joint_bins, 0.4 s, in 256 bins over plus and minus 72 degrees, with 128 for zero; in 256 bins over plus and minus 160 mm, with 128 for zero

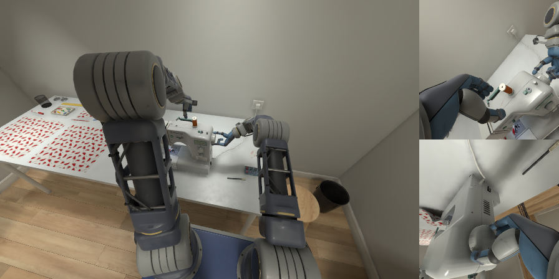R joints -4 71 3 61 54 81 88, 763 116 232, 0 100 0, -58 0 -82, 35, tips 13 7 105, 13 74 108, 5 36 58, -9 34 52. L joints 21 17 6 107 21 22 -33, 717 242 432, 0 0 -100, -100 0 0, 42, tips 13 -12 105, 17 -66 106, 3 -67 105, -11 -67 102. Torso joints 640. Camera 142 16 882, 68 14 -72, 20 -98 0

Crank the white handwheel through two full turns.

132 114 135 157 136 90 77 65 128 128 128 128 128 128 128 128 125 128 128 125 128 128 128 128 128 128 128 134 128 128 128 128 128 128 128 128 128 128 128 128 128
